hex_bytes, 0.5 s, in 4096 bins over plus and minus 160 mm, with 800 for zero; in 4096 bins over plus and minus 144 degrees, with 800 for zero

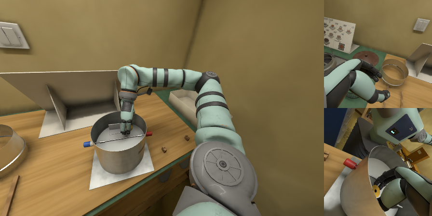R -80 345 307, -1 100 7, 0 7 -100, 33, tips 13 17 105, 18 62 105, 3 62 105. L -426 183 -56, 37 66 65, 92 -20 -32, 31, tips 13 -17 104, 18 -61 105, 4 -61 105. Base. Head -53 30. Camera 465, 10 59 80, 99 -16 0

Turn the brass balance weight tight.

7F17F57F37FA7C44A2B0E7FB8588018007C68018007CC8018038048008008008009C8800800800800800800800800800800800800800800
